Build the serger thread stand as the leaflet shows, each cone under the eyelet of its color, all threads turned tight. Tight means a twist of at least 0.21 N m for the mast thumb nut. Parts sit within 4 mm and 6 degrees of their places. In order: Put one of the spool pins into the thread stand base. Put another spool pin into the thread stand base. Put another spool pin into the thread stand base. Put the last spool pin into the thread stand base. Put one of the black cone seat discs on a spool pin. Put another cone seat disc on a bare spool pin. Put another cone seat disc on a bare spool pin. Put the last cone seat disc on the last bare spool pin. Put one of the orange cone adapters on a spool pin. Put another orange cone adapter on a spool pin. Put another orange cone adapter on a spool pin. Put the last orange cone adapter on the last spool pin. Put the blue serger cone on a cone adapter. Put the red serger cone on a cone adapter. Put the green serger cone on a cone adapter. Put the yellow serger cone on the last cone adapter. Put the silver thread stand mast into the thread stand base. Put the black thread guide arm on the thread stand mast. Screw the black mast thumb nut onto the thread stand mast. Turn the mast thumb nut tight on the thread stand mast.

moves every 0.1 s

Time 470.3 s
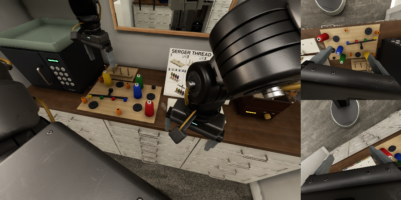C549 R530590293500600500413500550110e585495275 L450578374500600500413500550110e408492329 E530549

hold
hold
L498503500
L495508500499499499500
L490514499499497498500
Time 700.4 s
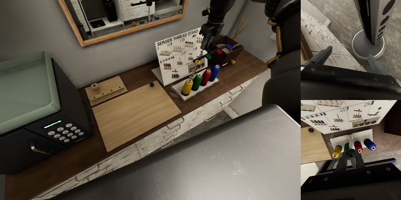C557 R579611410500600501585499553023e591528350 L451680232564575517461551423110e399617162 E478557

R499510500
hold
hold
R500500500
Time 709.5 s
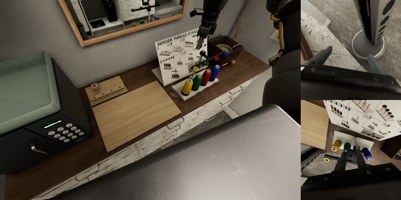C557 R572607408500600501548500588028e590525350 L452680232565575517461551423110e399617162 E478557

R535506506
R520506503
hold
hold
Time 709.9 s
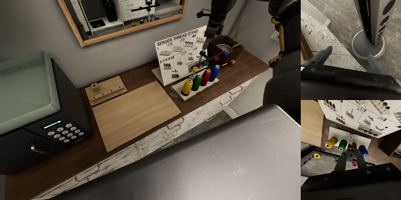C557 R580609409500600500548500588028e592526349 L451680232564575517461551423110e399617162 E478557

R499500499
hold
R500503500
R500508500
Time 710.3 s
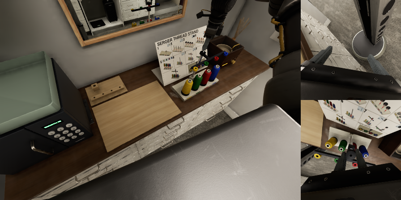C557 R580609409500600500547500588028e592527350 L452680232565575517461551423110e399617162 E478557

R500512500
R500513499
R500510499
hold
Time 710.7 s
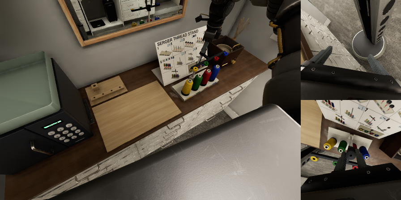C557 R579614409500600500547500588028e593529350 L452680232565575517461551423110e399617162 E478557

hold
hold
hold
R499502502
R498502504500504500500
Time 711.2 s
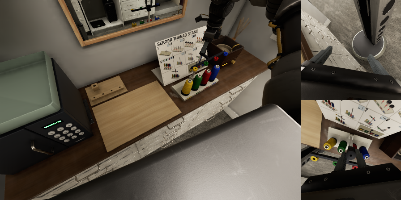C557 R579614409500600500548500588028e592529350 L451680232564575517461551423110e399617162 E478557

R498502504500523500500
R499502503500543500500
R500502501500555500500
R501502501501558500500
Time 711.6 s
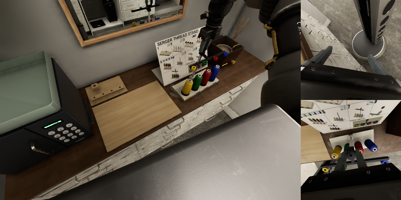C557 R579614410500600500589500546028e591532351 L452680232565575517461551423110e399617162 E478557

R501502500501559500500e503504500
R501501501501559500500
R501501501500558500500e500500500
R501501501500558500500e500499500
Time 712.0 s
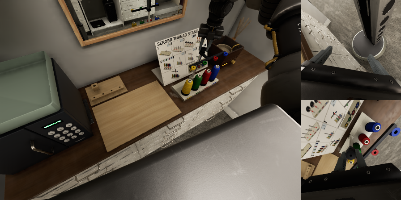C557 R579614410500600500594500466028e591533351 L451680232564575517461551423110e399617162 E478557

R500501500500558500500e500498500
R500501500500559500500e500499500
R501501500500558500500
R500501500500557500500e501502500
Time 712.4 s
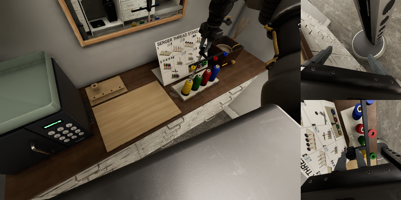C557 R579614410500600500539500408028e592533351 L452680232565575517461551423110e399617162 E478557

R500501500500558500500e500498500
R500501500500558500500
R500501500500558500500e500500500
R500501500500558500500e499499500
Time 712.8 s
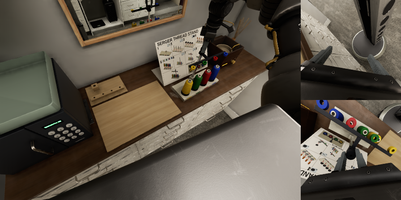C557 R579614410500600501460501408028e592533351 L452680232565575517461551423110e399617162 E478557

R500501500500559500500
R500501500500558500500e500500500
R500501500500558501500
R500501500500558501500e499500501
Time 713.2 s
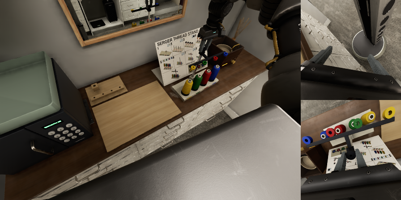C557 R579614410500600501405501468028e592533351 L452680232565575517461551423110e399617162 E478557

R500501500500558501500e499497500
R500501500500556501500
R500501500500550501500
R500501500500541501500
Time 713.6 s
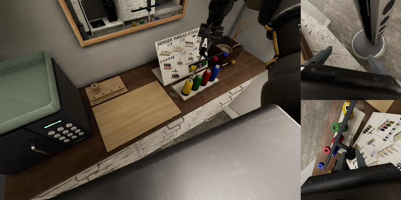C557 R579614410501600500408500540028e592534351 L452680232565575517461551423110e399617162 E478557

R500501500500524501500
hold
hold
hold
R500501501500500500516
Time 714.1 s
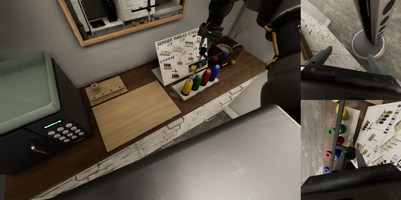C557 R579614410500600500415500553028e592535351 L452680232565575517461551423110e399617162 E478557

hold
hold
R500500500
R500499499500488501500
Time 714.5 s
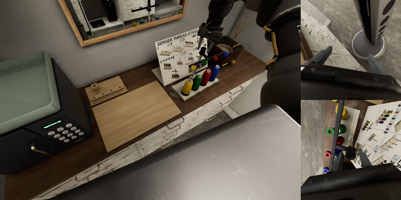C557 R579614410501600500415500553044e592535351 L452680232565575517461551423110e399617162 E478557

R500499499500467500500e500493499
R500500500500451500500
R499499501500446500500
R499500500500445500500
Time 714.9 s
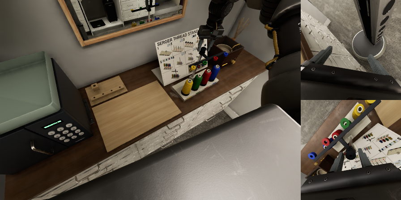C557 R579614410500600500401500488044e592533351 L452680232565575517461551423110e399617162 E478557

R500499500500444500500e497489499
R501499500500445500500
R500499500500445500500
R499500500500445500500e499499500
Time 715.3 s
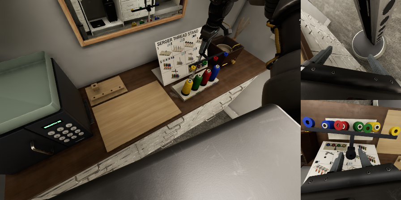C557 R579614410500600500439500421044e591529351 L451680232564575517461551423110e399617162 E478557

R500500500500445500500
R501500500500445500500e501501500
R500499500500444500500
R500500500500445500500e501500499
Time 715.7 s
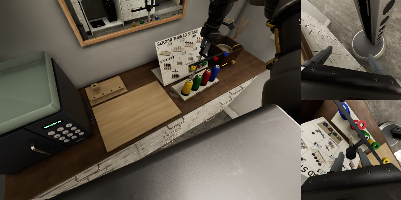C557 R579614410500600500513500401044e590529350 L451680232564575517461551423110e399617162 E478557

R500499500501444500500e501500500
R500500499500445500500e501502500
R500499500500445500500
R500500500500445500500e500500500
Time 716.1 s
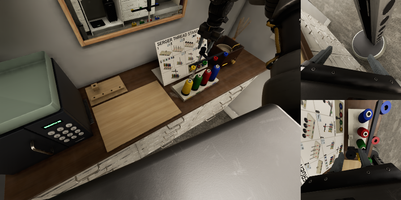C557 R579614410500600500579500439044e590528350 L451680232564575517461551423110e399617162 E478557

R500499500500445500500e501501500
R500500500500444500500
R500500500500445500500e500501500
R500500500500445500500
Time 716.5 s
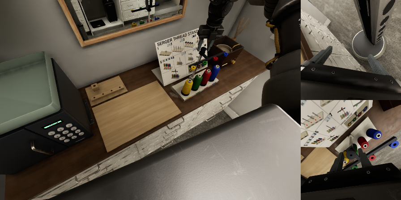C557 R579614410500600500599500512044e590528351 L452680232565575517461551423110e399617162 E478557

R500500500500445500500e502502499
R499499500500445500500
R500500500500445500500e502501499
R500499500500444500500
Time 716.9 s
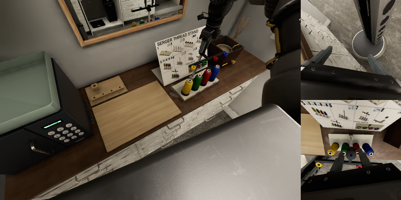C557 R579613410500600500569500572044e590528350 L451680232564575517461551423110e399617162 E478557

R501500500500444500500e501501500
R500499500500445500500
R500500499500445500500e501500500
R500499500500449500500
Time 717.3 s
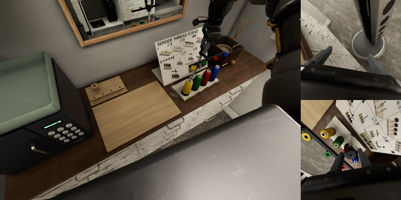C557 R579614410500600500488500599044e591528350 L452680232565575517461551423110e399617162 E478557

R500500500500455500500
R500499500500469500500
R500500499500485500500
hold
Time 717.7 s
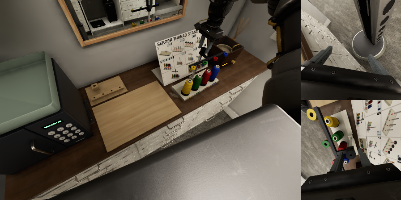C557 R579614410500600500453500588044e590526350 L452680232565575517461551423110e399617162 E478557

R500500500
R500500500500501500460
R500500500500500500460
R500500500500500500460
R500499500500500500463
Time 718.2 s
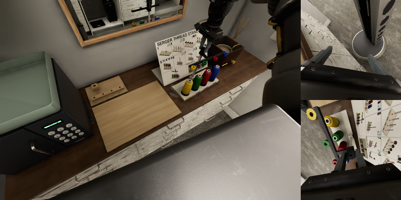C557 R579614410500600500453500588029e590526350 L452680232565575517461551423110e399617162 E478557

hold
hold
R500499500500512500500
R500499500500533500500
R500499500500549500500
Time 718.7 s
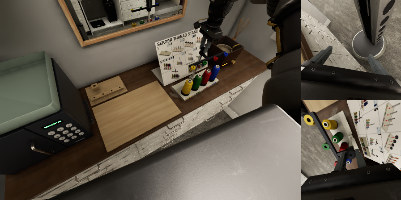C557 R579614410500600500464500593028e590527350 L451680232564575517461551423110e399617162 E478557

R500499500500554500500
R500500500500555500500
R500500499500556500500
R500500499500556500500
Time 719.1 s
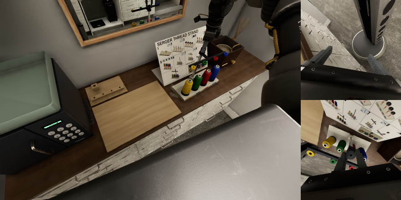C557 R579614410500600500548500588028e591531351 L451680232564575517461551423110e399617162 E478557

R500500500500555500500e501504500
R500500500500554500500
R499500500500555500500e501500499
R500500499500556500500e501498499
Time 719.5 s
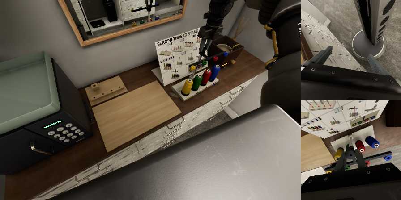C557 R579614410500600500592500539028e591533351 L451680232564575517461551423110e399617162 E478557

R500500499500556500500
R500500500500555500500e500500500
R500500500500556500500
R500500500500556500500e500499500
